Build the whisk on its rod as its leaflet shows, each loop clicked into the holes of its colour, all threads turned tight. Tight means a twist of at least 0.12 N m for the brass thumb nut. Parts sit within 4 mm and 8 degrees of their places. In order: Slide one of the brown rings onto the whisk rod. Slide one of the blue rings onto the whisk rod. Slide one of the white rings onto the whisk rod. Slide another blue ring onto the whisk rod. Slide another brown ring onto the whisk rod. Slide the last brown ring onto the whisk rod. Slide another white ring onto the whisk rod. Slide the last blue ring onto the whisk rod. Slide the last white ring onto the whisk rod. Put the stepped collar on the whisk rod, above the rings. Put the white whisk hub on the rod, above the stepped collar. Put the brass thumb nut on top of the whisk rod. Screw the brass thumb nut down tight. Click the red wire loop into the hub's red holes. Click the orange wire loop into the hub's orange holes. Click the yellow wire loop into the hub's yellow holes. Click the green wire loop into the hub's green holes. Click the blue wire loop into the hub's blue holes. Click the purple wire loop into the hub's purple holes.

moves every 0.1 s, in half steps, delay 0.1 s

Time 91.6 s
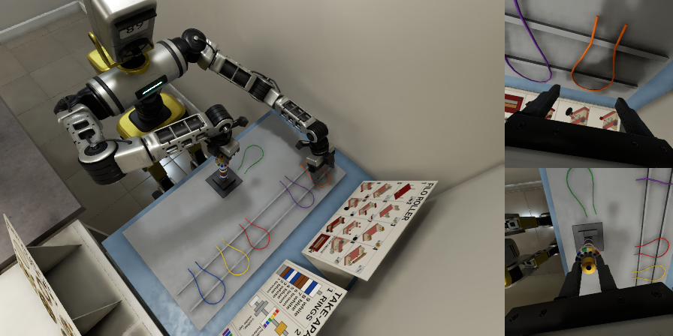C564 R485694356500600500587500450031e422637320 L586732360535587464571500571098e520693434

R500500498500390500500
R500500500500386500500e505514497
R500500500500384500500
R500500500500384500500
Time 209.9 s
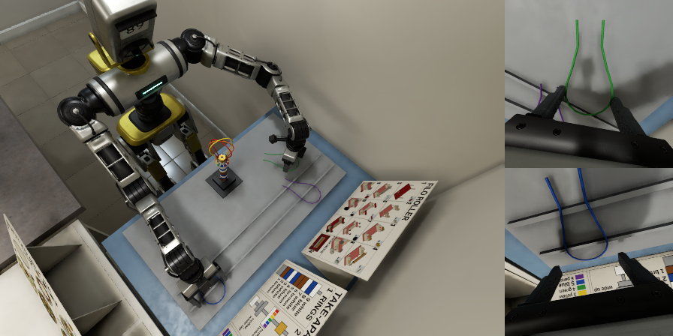C564 R481732253535587465571500571100e418705327 L554734374504600496551501586081e526683443

L545500486501548496500
L545500486499548496500
L545502486498548498500
L545502486498548498500
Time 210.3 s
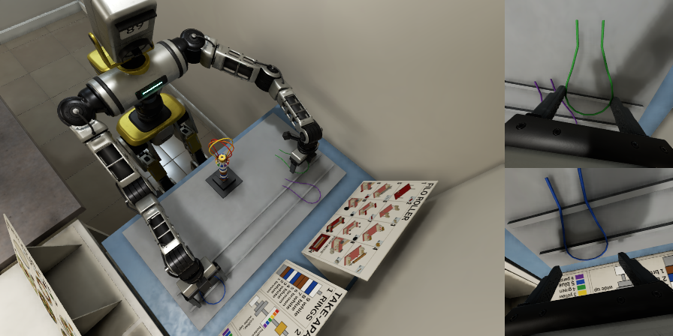C564 R481732253535587465571500571100e418705327 L565734371504600494579500561081e525681435

L545504488501546496500
L541508488501542496500
L526520491500528498500
L513528496500512498500
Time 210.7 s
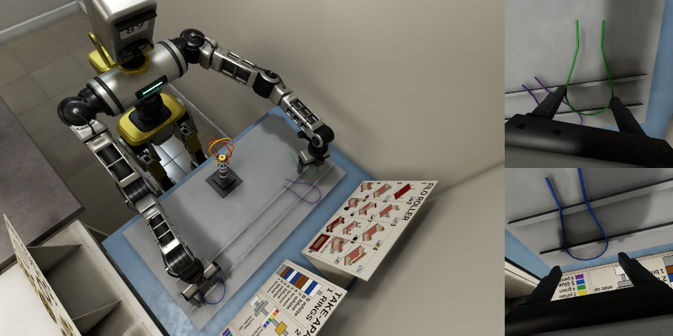C564 R481733253535587465571500571100e418705327 L573736368504600493593499536081e522678425

L504522501500504498500
hold
L500500500
hold
hold
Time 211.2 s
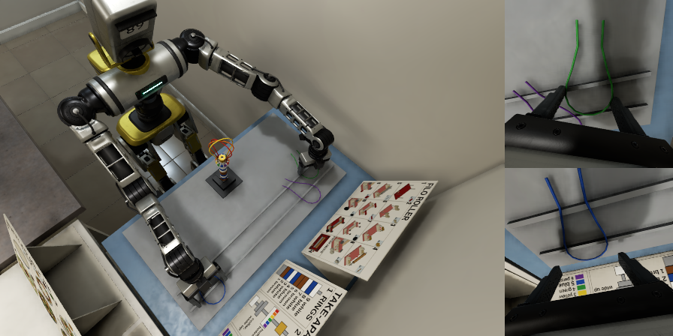C564 R481733253535587465571500571100e418705327 L573739368504600493594498534081e521679424

L500504498
L500508498
L500510500
L500508502500500500516
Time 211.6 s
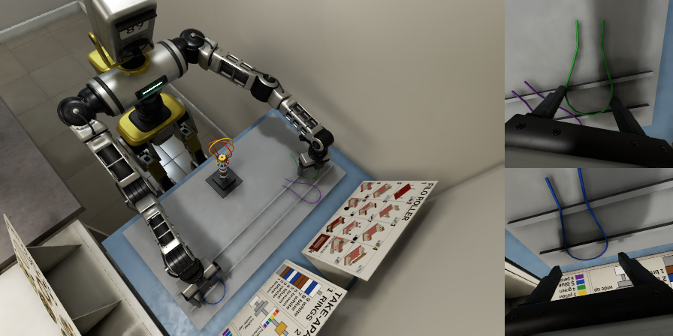C564 R481733253535587465571500571100e418705327 L573740368504600493594498534081e521680423

hold
L500502500
hold
L500498500
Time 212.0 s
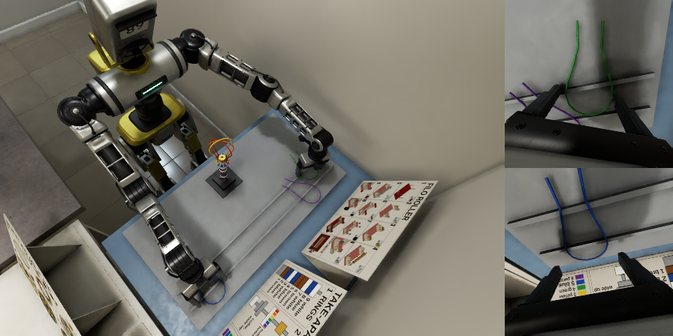C564 R481733253535587465571500571100e418705327 L573741368504600493594498534097e521680423

L500484500496496497500
L500472500489490494500
L500482500480480488500
L500496500471470484500e519520591
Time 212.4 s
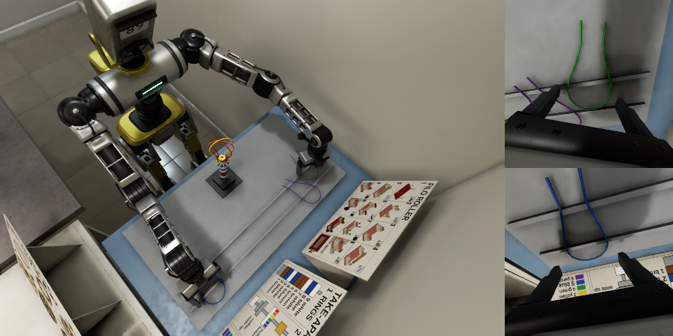C564 R481733253535587465571500571100e418705327 L573737368511598486591496542097e524682433

L500500500465464481500
L500498500461460478500
L500496500465466481500
L500496500474476487500
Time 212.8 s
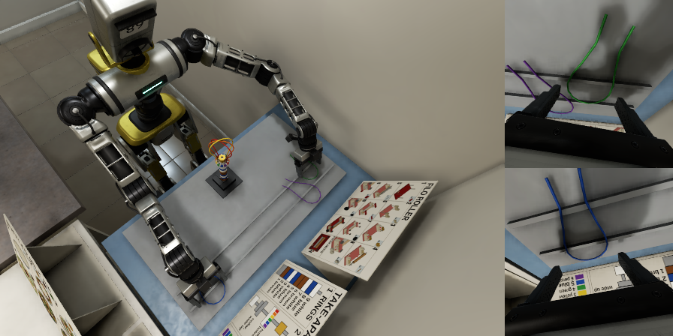C564 R481733253535587465571500571100e418705327 L574737368532588466575498566097e525686452

L498498500485486493500
L498500500494494497500
hold
hold
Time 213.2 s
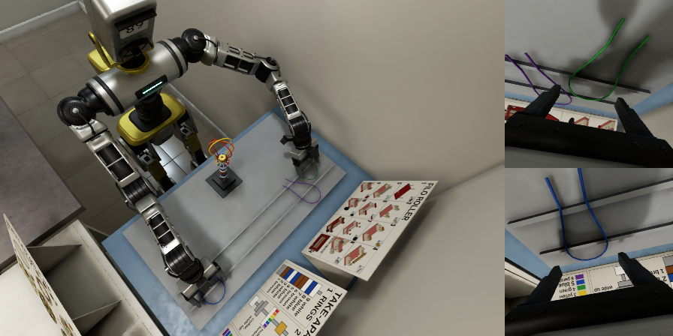C564 R481733253535587465571500571100e418705327 L573737368538585463570500571097e525688455

L505512497
L509524494
L507526495500500500500
L503518496
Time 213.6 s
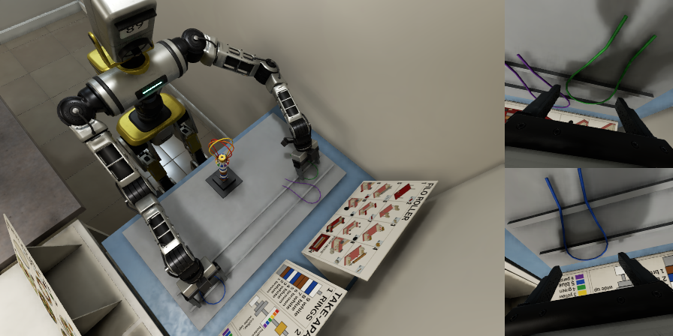C564 R481733253535587465571500571100e418705327 L575741367537585463570500571097e524689453

L500510500
hold
hold
L500500500500500500460
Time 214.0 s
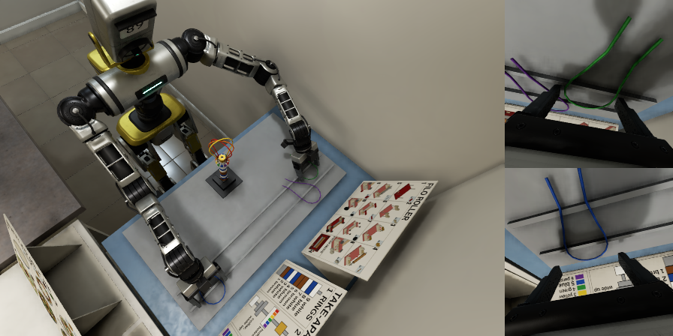C564 R481733253535587465571500571100e418705327 L575742367537585463570500571097e524690453

L500500500500500500460
L500500500500500500460
L500500500500500500490
L500500500500500500490
L500500500500500500490
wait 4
L498474502
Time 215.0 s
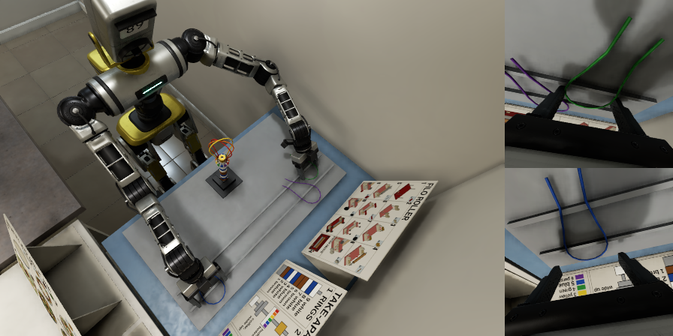C564 R481733253535587465571500571100e418705327 L575742367537585462570500571081e524690453

L493444503500500498500
L491414502499498494500
L490396498500498488500
L489386492501498482500e512458500
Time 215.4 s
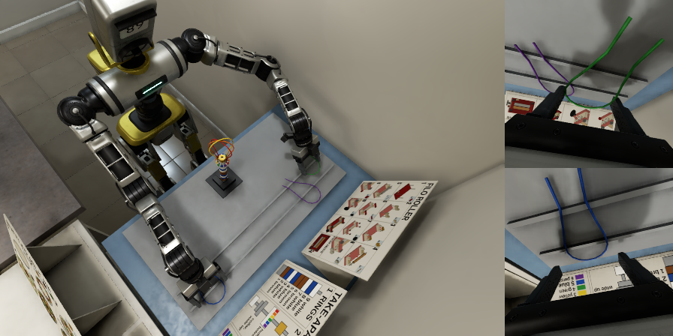C564 R481732253535587465571500571100e418705327 L573724368542583463570497572081e526684456

L489382486503498476500
L491382484503496474500
L491384482501496474500
L489382482501496472500
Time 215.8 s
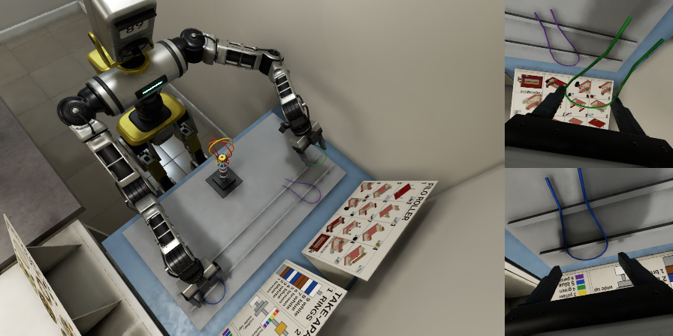C564 R481733253535587465571500571100e418705327 L571698364558573465566483573081e528676453

L487382483501496472500
L483384484499496473500e503456472
L474384487494496470500e502454478
L459388490488496469500
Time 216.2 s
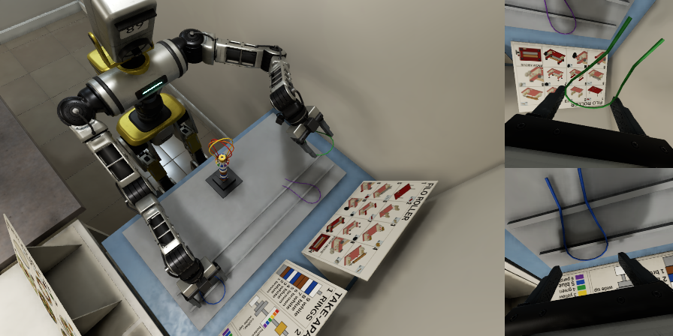C564 R481733253535587465571500571100e418705327 L566672361574558466558470576081e529666447

L446394494482496468500
L431404499474496468500
L418416504466498467500
L406430510461498468500
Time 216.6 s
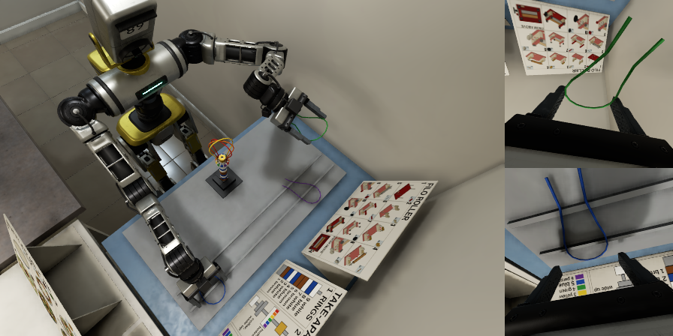C564 R481732253535587465571500571100e418705327 L551650361586530459549473583081e529662444

L399444515457498471500e498498481
L395458516454500473500e497498475
L397468519456500473500
L422478515465500481500
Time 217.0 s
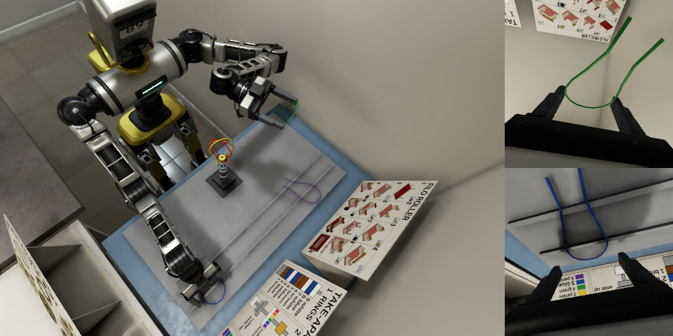C564 R481732253535587465571500571100e418705327 L528639365589496455545492589081e528662439

Re500502500 L449488508478502488500e491530464
L458490504484502489500e480590447
L462490507483500491500e467608439
L465492512483498493500e472572456
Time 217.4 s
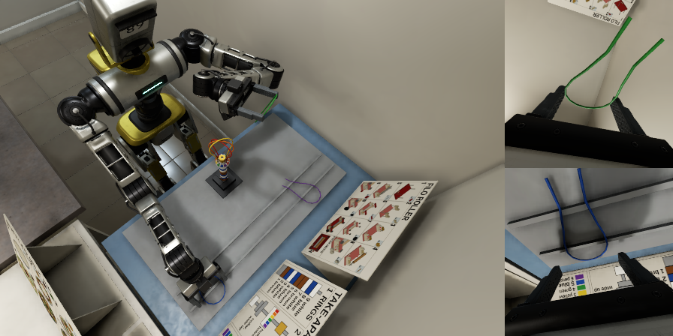C564 R481733253535587465571500571100e418705327 L518637367588482455546503589081e523677428

L453488511480498488500e472548458
L423482509469500482500e457546439
L406480500465502481500e447544428
L417486486472504484500e445542438
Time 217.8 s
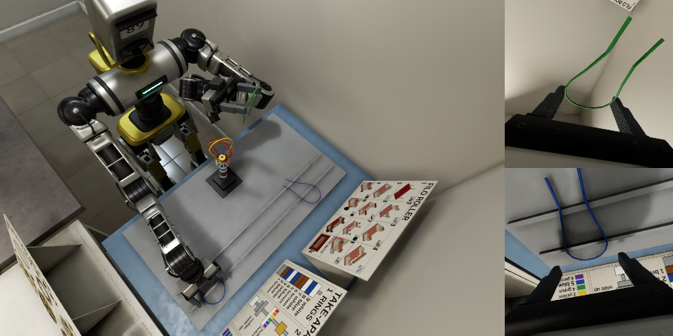C564 R481732253535587465571500571100e418705327 L502633369585464461547516587081e514687415

L437492469482506490500e441542448
L449498457489506494500e441544458
L457502451495506495500e441542466
L462502454499506496500e448534474
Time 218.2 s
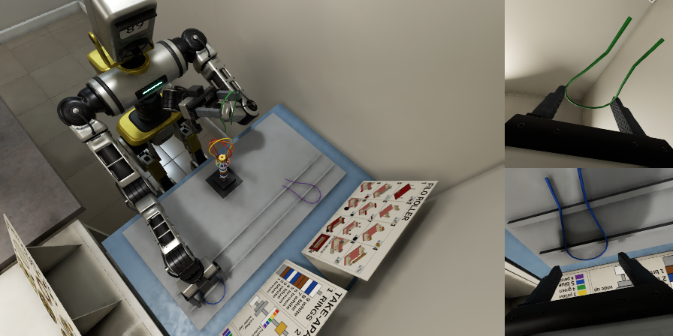C564 R481732253535587465571500571100e418705327 L490632360581456461551522583081e501696405

L474502466498506498500e461524482
L487502483
hold
hold
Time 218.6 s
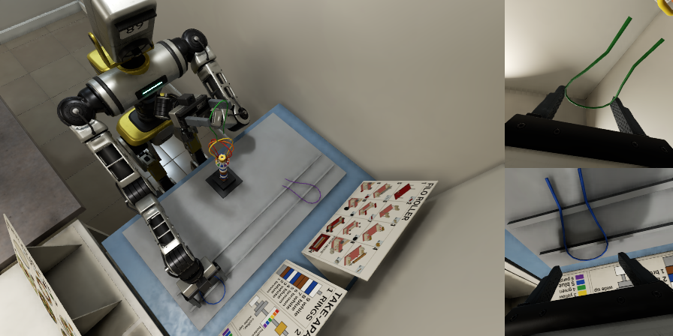C564 R481733253535587465571500571100e418705327 L486633355580455460554522581081e495700403

L502524500e487532514
L502550500e470566531
L500570500e471572545
R500502500 L498582500
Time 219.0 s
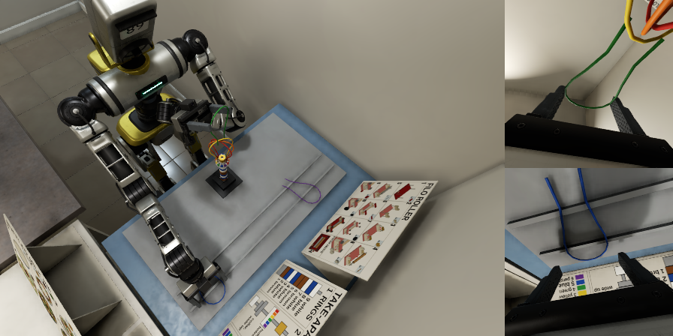C564 R481732253535587465571500571100e418705327 L486642355580455460554522581081e491711409

R505518497 L498588500502500500500
R510532492 L500586500
R512534490 L500574498
R507530493 L500558498e504514529
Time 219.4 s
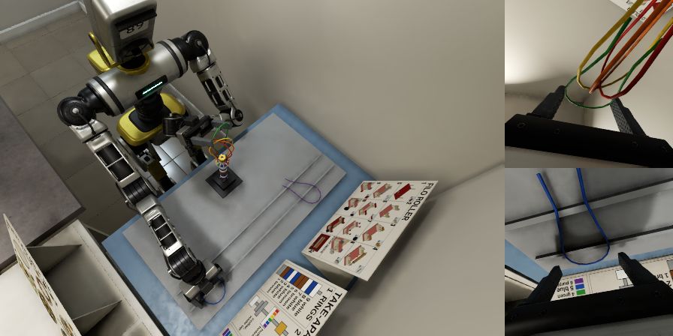C564 R483738252535587465571500571100e419704327 L486661355579455459554521581081e490719420

R502524498 L500540500
R500518500 L502526500
L500514500
R500502500
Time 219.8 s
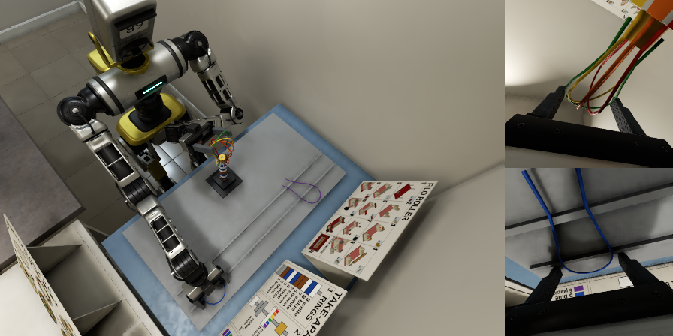C564 R483742252535587465571500571100e419704327 L486667355580455459554521581081e491721423

hold
R500500500500498500460
R500500500500498500460
R500500500500500500460
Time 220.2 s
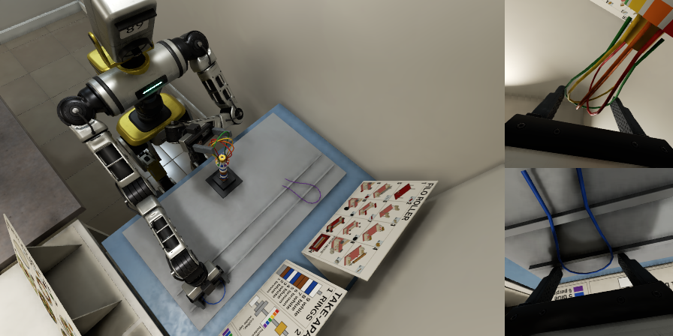C564 R483742252536587465570500571082e418704327 L486667355580455459554521582081e491721423

R500500500500500500490
R500500500500500500490
R500500500500500500490
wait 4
L500502500
L500506500498500498500
L500510500498498498500
L500512500
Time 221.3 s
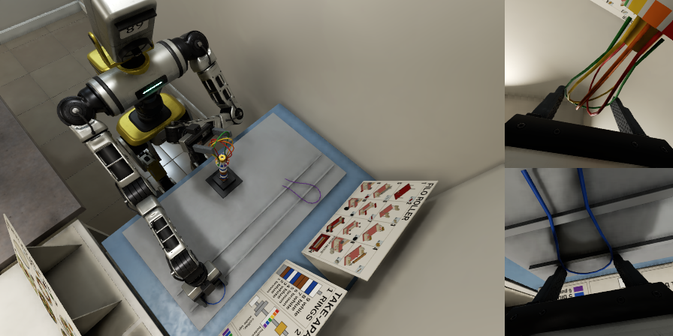C564 R483742252536587465570500571082e418704327 L486668355579454460554521582081e491721423

L500512500
L500510500
L500510500
L500512500
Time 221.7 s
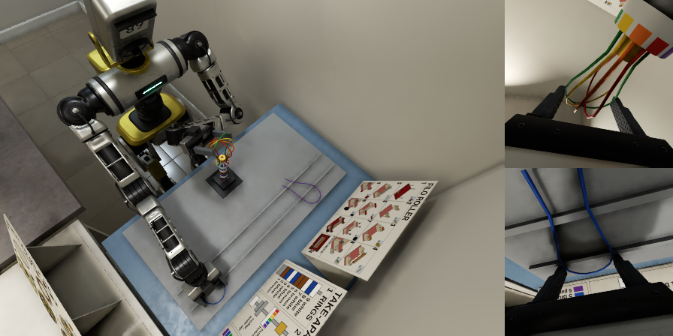C564 R483742252536587465570500571082e418704327 L486670355580454460553522582081e491722424

L500512500
L500514498
L500520498
L500524498
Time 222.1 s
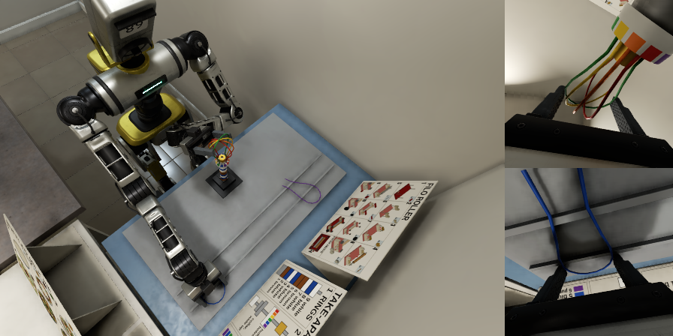C564 R483742252536587465570500571082e418704327 L486671356579453461553522582081e491722425

L500524498
L502502498502500502500
L503502496504500503500
hold
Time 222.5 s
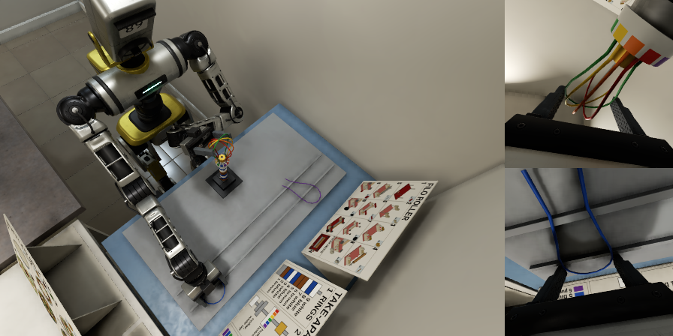C564 R483742252536587465570500571082e418704327 L486671355579452461553522582081e491722425

hold
hold
L500502500
L500500500504500503500
L500498500
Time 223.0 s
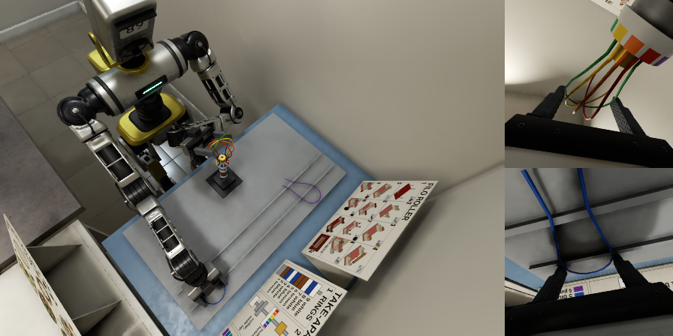C564 R483742252536587465570500571082e418704327 L486671355579453461554521582081e491722425

L500496500
hold
hold
L500498500
L500502500500500500520
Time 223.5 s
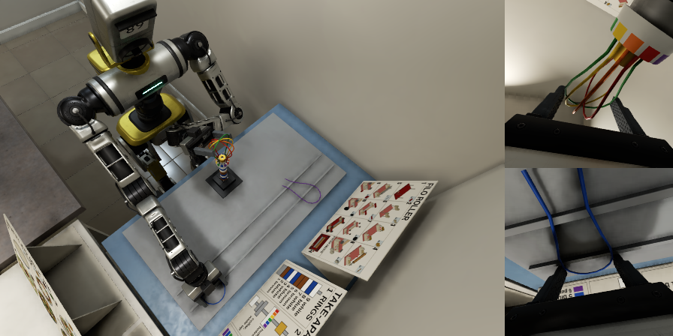C564 R483742252536587465570500571082e418704327 L486671355579454460553521582081e490722425

hold
hold
L500502500
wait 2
R497476504 L488508520494510501500
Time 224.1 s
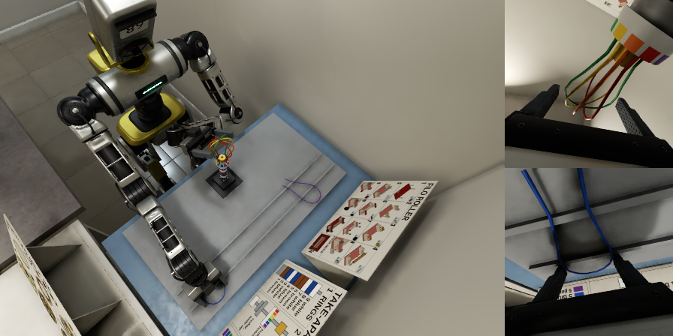C564 R483742252536587465570500571082e418704327 L486671355579454460553521582101e490722425

R497448507498500498500 L474516542487522502500
R498418520491498492500 L464522560480532500500
R500402533485498485500 L464524570477534502497e528504575
R506396544478496475500 L504516572482516507500e530496567
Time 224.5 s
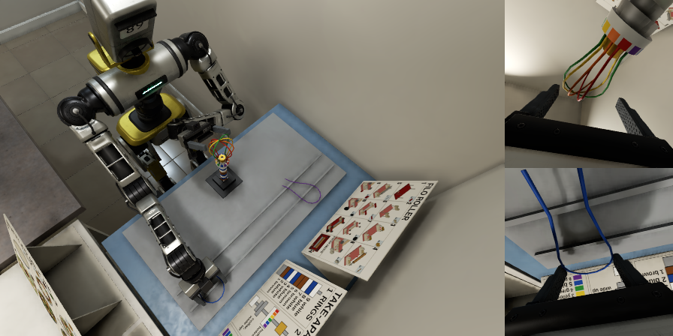C564 R482728255540583461570500572082e418708330 L480675365571450452567530568100e494724439

R512394553474496468500 L552504565489494514500e527492558
R516396556470496464500 L590494552497478518500e510498553
R513394558468494463500 L607490545502468521500e500504543
R513394560468494463500 L614488543504462521500e490508531
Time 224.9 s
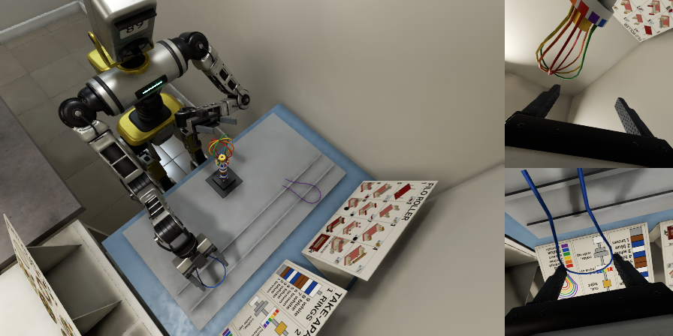C564 R485705267559561448567498574082e416717340 L493676379580455459559541569098e498724450

R512394562470494464500 L614488543504462521500e494506519
R510396563472492464500 L614490545506462522500e492506511
R507398569473488462500 L614488545506462522500e496504499
R504400574475484462500 L614490543506464522500e492504486
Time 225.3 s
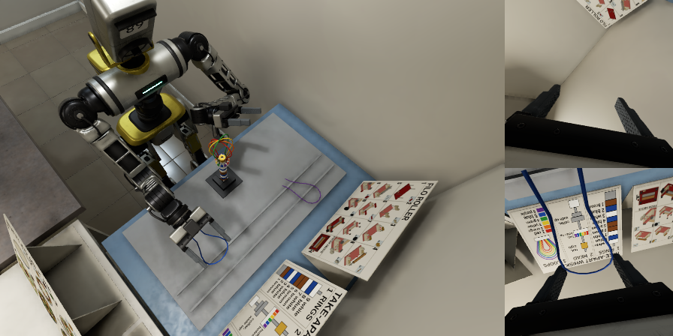C564 R487681281575530441562498578082e416722348 L519673388594470483530546584098e497724453

R503404578479482463500 L613494538508466524500
R500406582481478464500 L615504528511470529500
R497410587483476464500 L613516514515476536500
R495414591484472466500 L606538488520488543500
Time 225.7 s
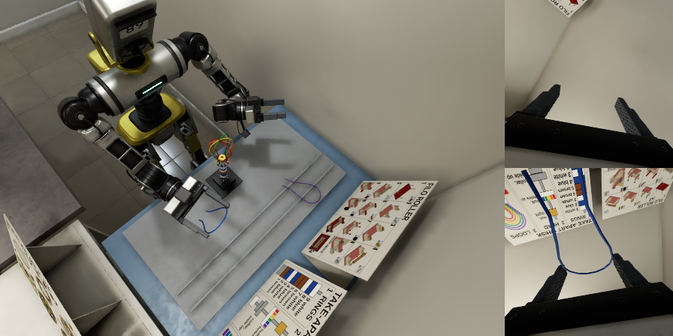C564 R487660299587497451549495587082e415724353 L544673396599489505500542591098e499722448

R492416592486470467500 L595560463525502548500e519480463
R489418596486468465500 L572576443527516550500e515482466
R487420597486466467500 L551586426527526550500e509486465
R487424597488468469500 L535590417525534550500e505488464
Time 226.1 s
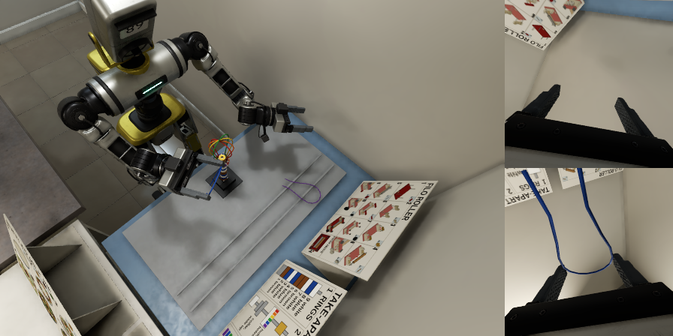C564 R485641320592469474526495596082e415724354 L562686387597523502492522597098e502719440

R490434594489472471500e504496499 L525592413523536549500e503486462
R495454587492480480500e498498498 L519592412523538549500e506480458
R500474573496488489500e502502509 L515590413521540549500e509474455
R505490566497494493500e501504515 L513590415521540547500e512466449
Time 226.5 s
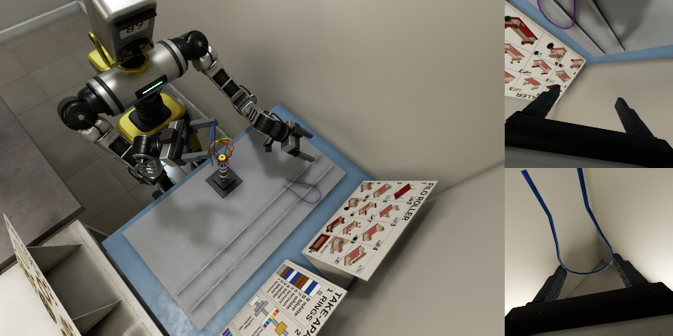C564 R483629340588452493508499600082e416724355 L568706368581558486514505599098e504714431

R508498565e498506510 L512588417521538547500
R506502552500498500500e497504507 L513578425518534542500
R505504538500498500500e497502506 L509568434517530538500
R505502527e499502504 L505558442514528533500
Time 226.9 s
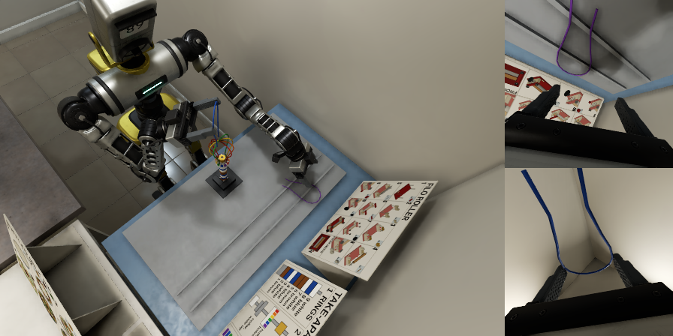C564 R485628353587450495505500600082e416725358 L571724352553583480538499592098e507703418

R503502515e500502500 L503548452511524527500
L503534466509518518500
L500516482504510509500
hold
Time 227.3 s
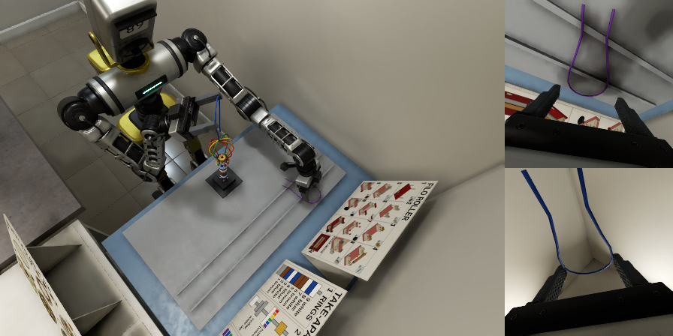C564 R485628355587450495505500600082e416725358 L573734343534592480552499586098e508691409

hold
hold
R502518500
R504538503498502500500
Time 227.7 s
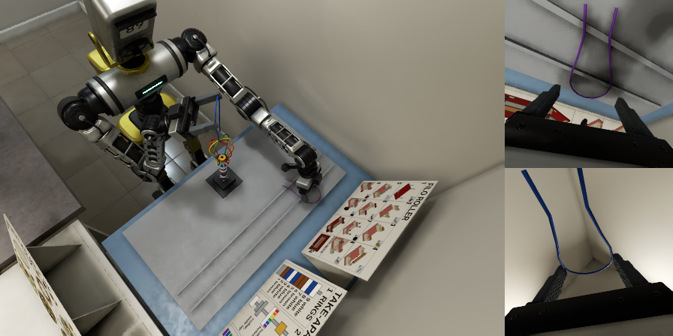C564 R485629355587450495505500600082e415726358 L572734343534592480552499585098e508691409

R502556502
R502568500
R500576500
R500578500 L500502498
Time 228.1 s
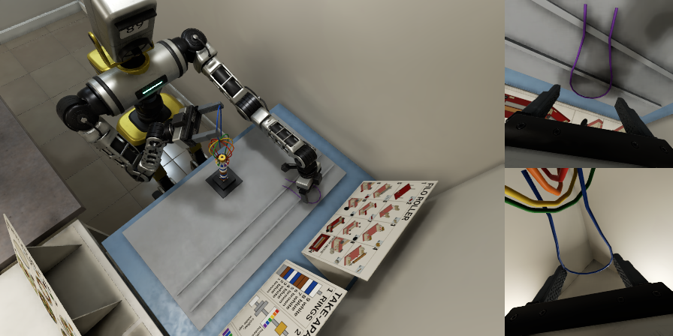C564 R486642356586450495506501600082e400733361 L572734343534592480552499585098e508691409

R500576500 L509514496
R502572500 L518524489498498500500
R502558500 L518530489
R500544500 L516526491498500498500
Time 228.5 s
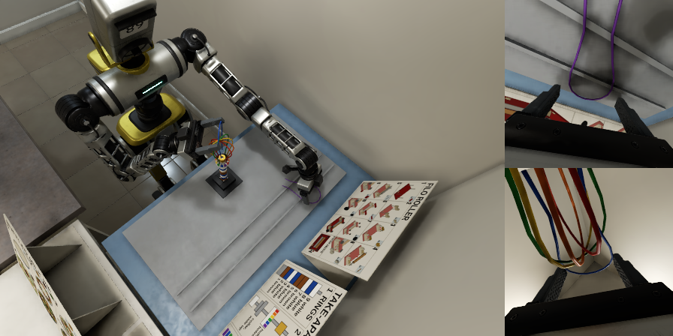C564 R486659356587450495506501600082e386736363 L575738341534592480551500586098e507684405

R500530500 L509522496
R500520500 L500516500
R502512500
hold
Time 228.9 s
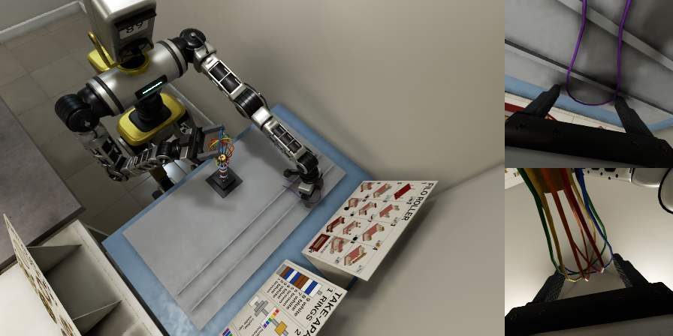C564 R486665356586450495506501600082e382737363 L576742341535591479552500586098e507679402

hold
L500500500500500500460
L500502500500500500460
L500502500500500500460
L500500500
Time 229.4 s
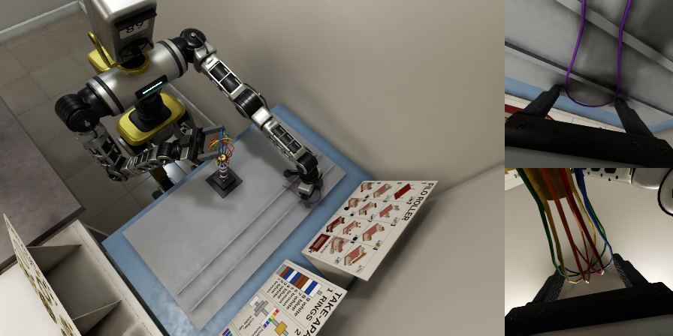C564 R486665356587450495506501600082e382737363 L576742341535591479552500586098e507679402

hold
hold
L500500500500500500490
L500500500500500500490
L500500500500500500490
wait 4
R498502500
R498504500498498498500
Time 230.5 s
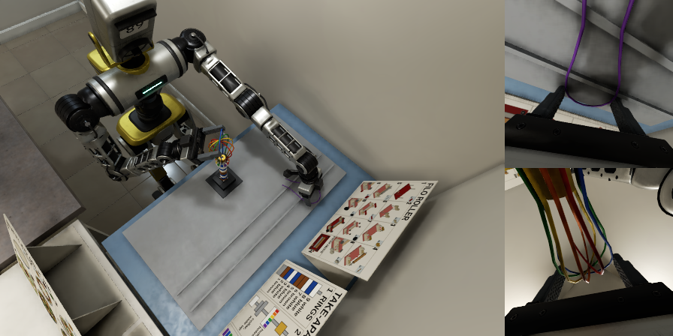C564 R486665356587450495506501600082e381737363 L576742341535591479552500586081e507678402

R498508500
R500510500
R500512500
R500512500
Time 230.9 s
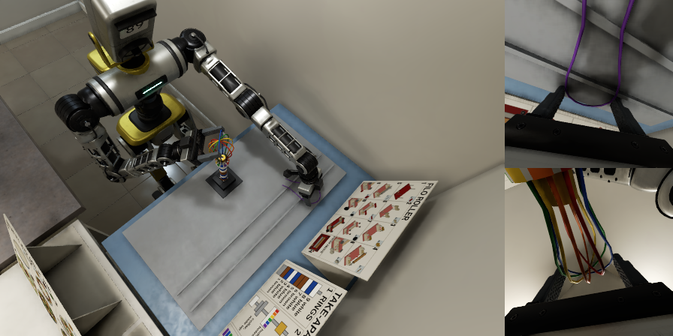C564 R486667356586449496505501600082e379737361 L576742341535591479552500586081e507678402

R500512500
R500510500
R500512500
R502516500
